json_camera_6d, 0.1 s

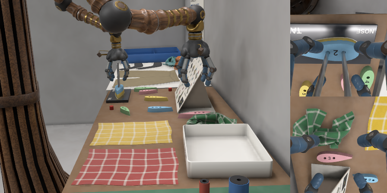R 222 -71 1460, 4 96 26, -74 -14 65, 101, tips 0 -61 179, 60 0 179, 0 60 179, -60 0 179. L -165 -121 2052, 5 97 25, -70 -15 70, 86, tips 0 53 179, 52 0 178, 0 -53 179, -52 0 178. Base. Camera 522, -4 -97 -26
{"right": {"position": [0.222, -0.071, 1.460], "rotation": [-0.666, 0.222, -0.712, -0.744, -0.142, 0.653], "gripper": 0.101, "thumb": [0.000, -0.061, 0.179], "index": [0.060, 0.000, 0.179], "middle": [0.000, 0.060, 0.179], "ring": [-0.060, 0.000, 0.179]}, "left": {"position": [-0.165, -0.121, 2.052], "rotation": [-0.716, 0.212, -0.665, -0.697, -0.150, 0.702], "gripper": 0.086, "thumb": [0.000, 0.053, 0.179], "index": [0.052, 0.000, 0.178], "middle": [0.000, -0.053, 0.179], "ring": [-0.052, 0.000, 0.178]}, "base": [0.000, 0.000, 0.000]}

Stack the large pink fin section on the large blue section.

{"right": {"position": [0.221, -0.068, 1.464], "rotation": [-0.666, 0.223, -0.712, -0.744, -0.143, 0.652], "gripper": 0.102, "thumb": [0.000, -0.061, 0.179], "index": [0.060, 0.000, 0.179], "middle": [0.000, 0.060, 0.179], "ring": [-0.060, 0.000, 0.179]}, "left": {"position": [-0.166, -0.143, 2.047], "rotation": [-0.716, 0.211, -0.665, -0.696, -0.151, 0.702], "gripper": 0.086, "thumb": [0.000, 0.053, 0.179], "index": [0.052, 0.000, 0.178], "middle": [0.000, -0.053, 0.179], "ring": [-0.052, 0.000, 0.178]}, "base": [0.000, 0.000, 0.000]}
